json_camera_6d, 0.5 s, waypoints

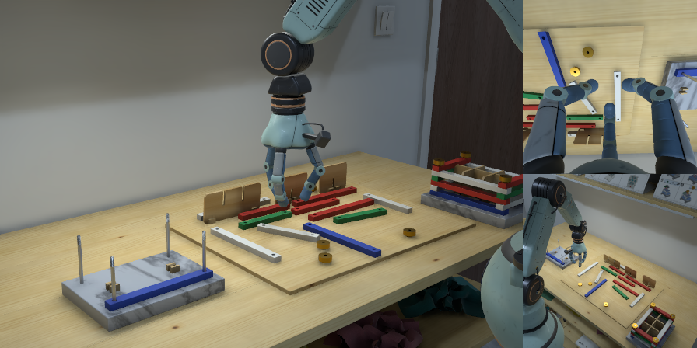R 50 36 1209, 2 97 25, -99 5 -13, 41, tips 0 -28 147, 25 14 147, -25 14 147. Base. Camera 514, 1 -96 -28
{"arm": {"position": [0.050, 0.036, 1.209], "rotation": [0.137, 0.245, -0.960, -0.990, 0.052, -0.128], "gripper": 0.041, "thumb": [0.000, -0.028, 0.147], "index": [0.025, 0.014, 0.147], "middle": [-0.025, 0.014, 0.147]}, "base": [0.000, 0.000, 0.000]}

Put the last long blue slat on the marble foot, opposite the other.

{"arm": {"position": [0.141, 0.045, 1.282], "rotation": [0.577, 0.212, -0.789, -0.817, 0.163, -0.554], "gripper": 0.040, "thumb": [0.000, -0.028, 0.147], "index": [0.025, 0.014, 0.147], "middle": [-0.024, 0.014, 0.147]}, "base": [0.000, 0.000, 0.000]}
